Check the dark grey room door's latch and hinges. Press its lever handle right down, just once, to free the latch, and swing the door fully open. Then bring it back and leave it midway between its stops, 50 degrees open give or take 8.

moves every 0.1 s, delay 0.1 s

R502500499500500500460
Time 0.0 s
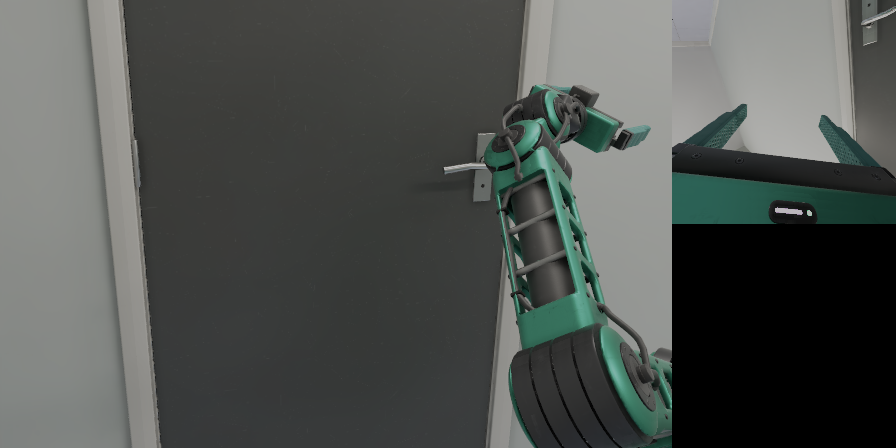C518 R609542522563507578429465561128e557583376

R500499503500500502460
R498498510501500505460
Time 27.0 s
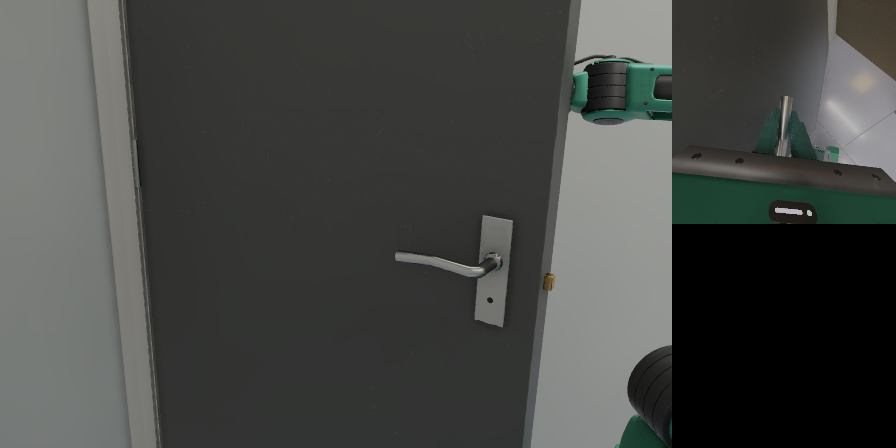C518 R551596511452586486552542574018e674530463

R501499501
hold
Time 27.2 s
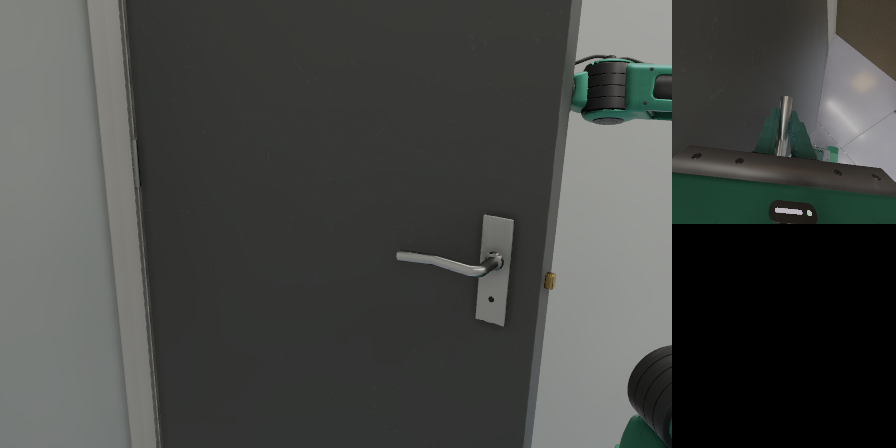C518 R551596511452586486552541575018e674530463

hold
R501499499
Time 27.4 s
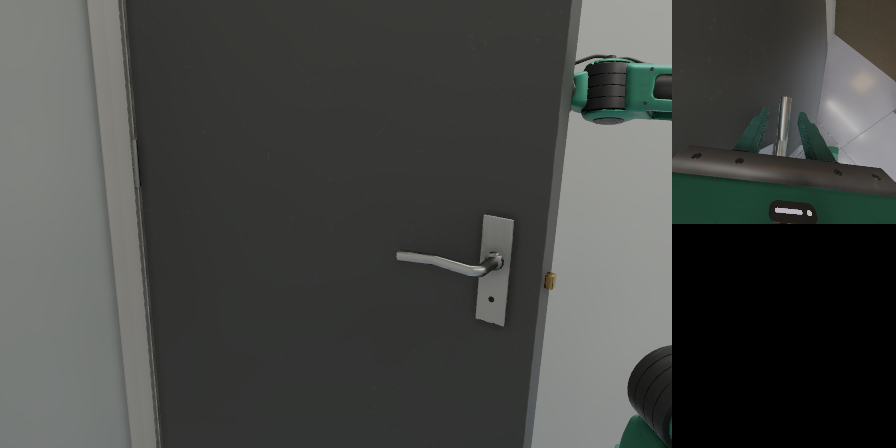C518 R551596512451586486553542574050e674530463

hold
R501499499
hold
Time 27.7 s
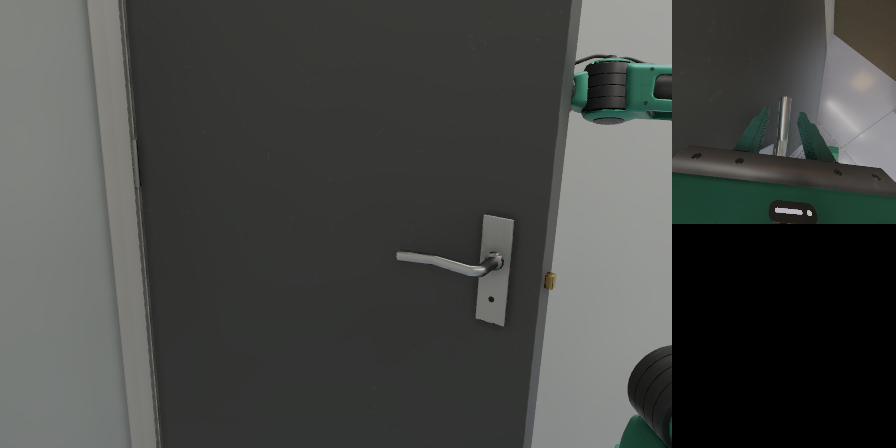C518 R551596512451586487554541574050e674530463

hold
R504494500
R508488501
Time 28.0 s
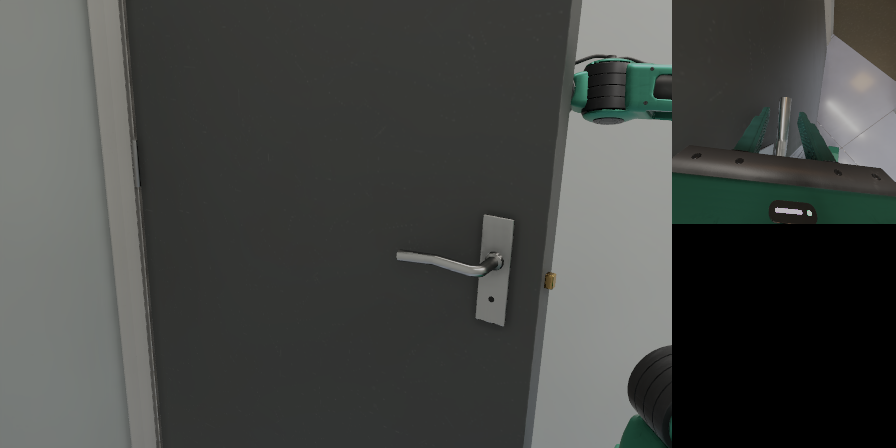C518 R551596512451586487554541574050e674529463

R513481503
R517476506
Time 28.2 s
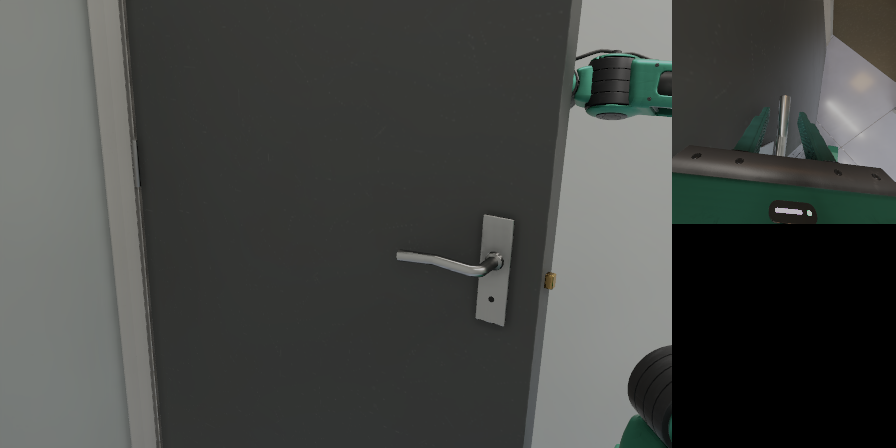C518 R553593513451586487554541574050e675530463

R523471511
R527470515
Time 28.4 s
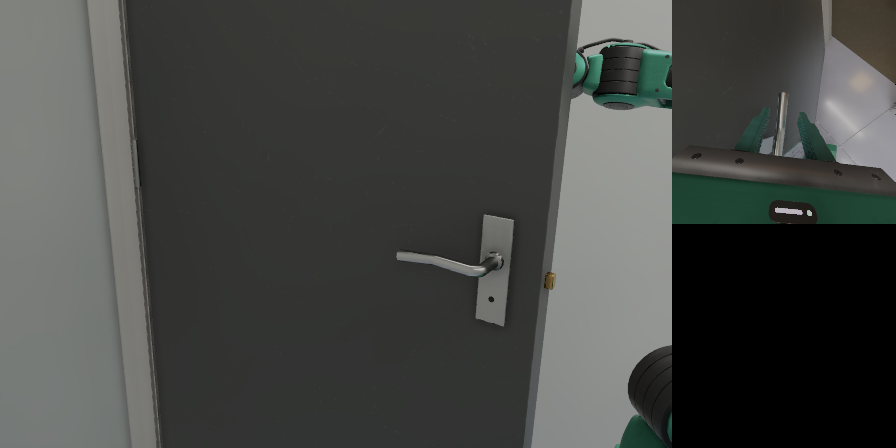C518 R557587514451586487554541574050e677531462

R530470520
R531473522501500500540
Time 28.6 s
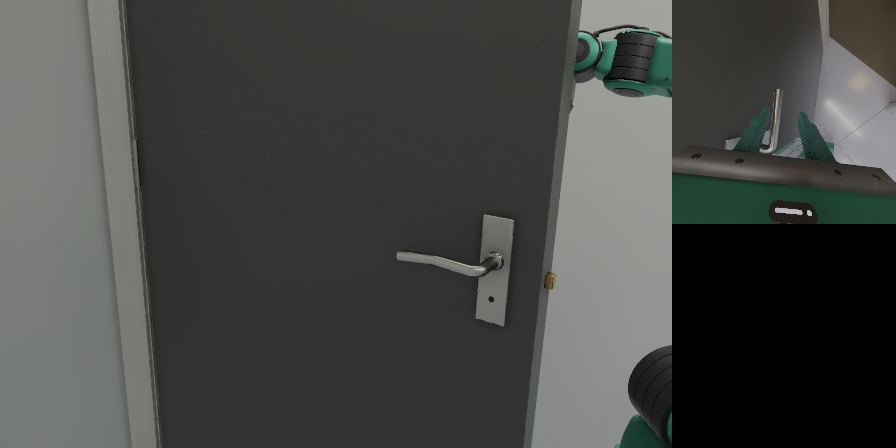C518 R563580518451586487554542574050e679532462

R532476525502500500540
R532480526502500500540
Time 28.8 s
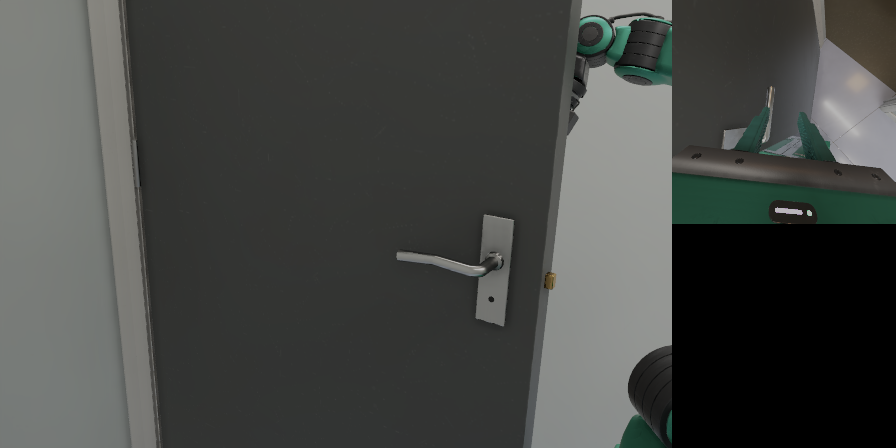C518 R570575523451586488554541574053e680533461

R528485525502500499532
R523490521
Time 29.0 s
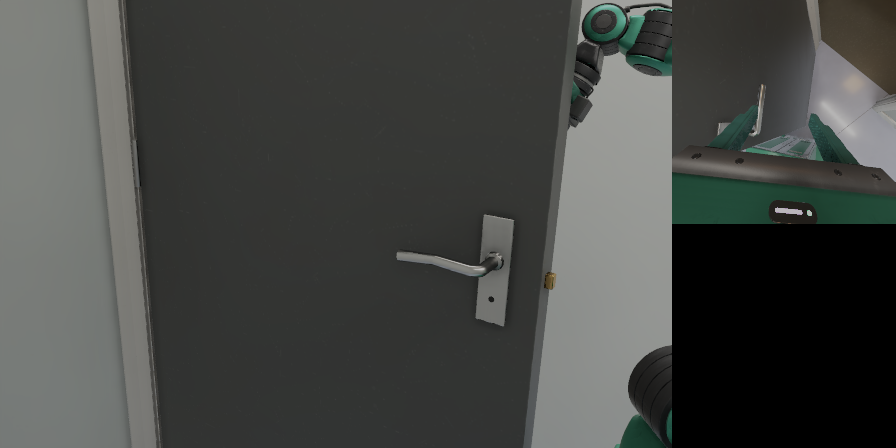C518 R577571529451586489554540575100e681533461

R517493516
R512496510
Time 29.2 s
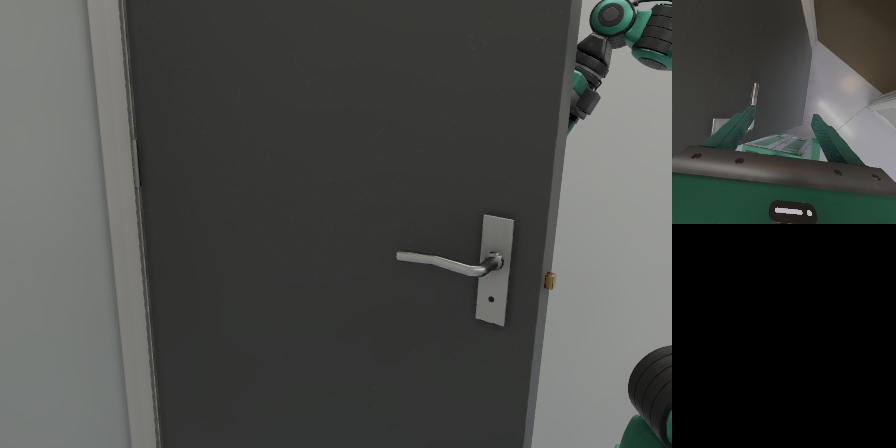C518 R581569534451587490554539575100e680532462

R507498504
R503499501
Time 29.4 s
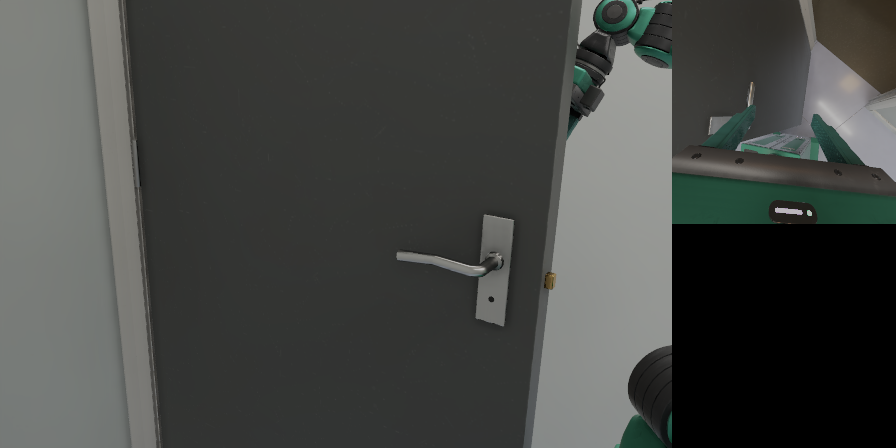C518 R583568536452587490554539575100e680533463

hold
hold
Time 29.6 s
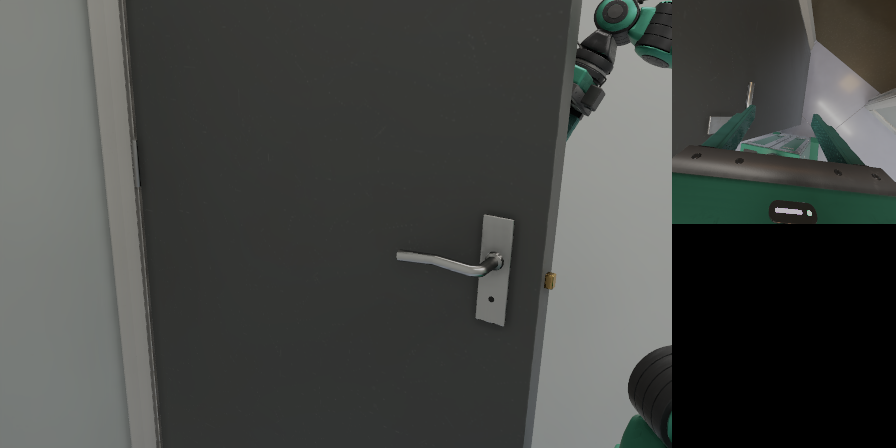C518 R583568536452587490554539575100e680532463

hold
hold
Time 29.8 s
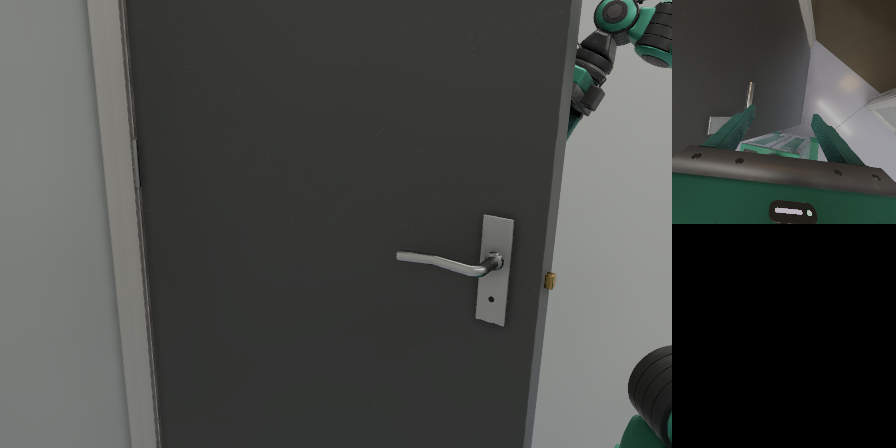C518 R583568536452587490554539575100e680532463

hold
hold
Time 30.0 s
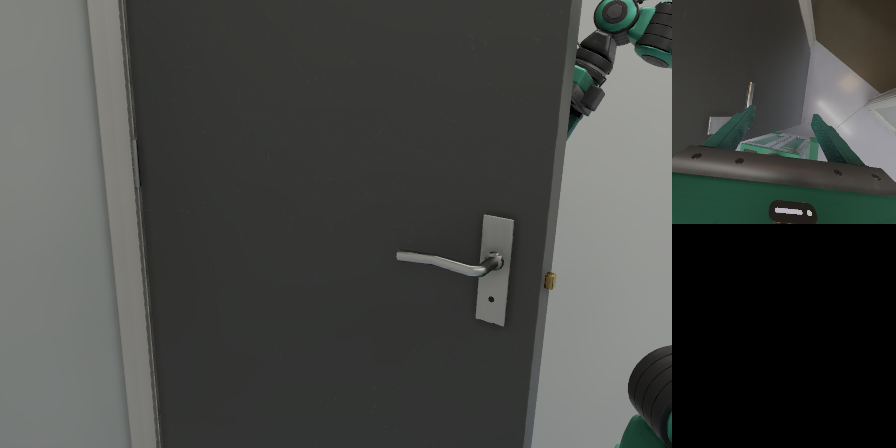C518 R583568536452587490554539575100e680532463

hold
hold
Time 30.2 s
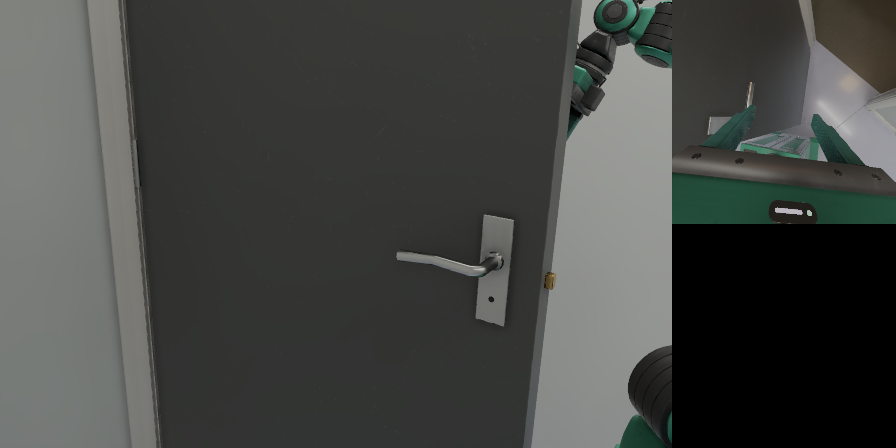C518 R583568536452587490554539575100e680532463

done
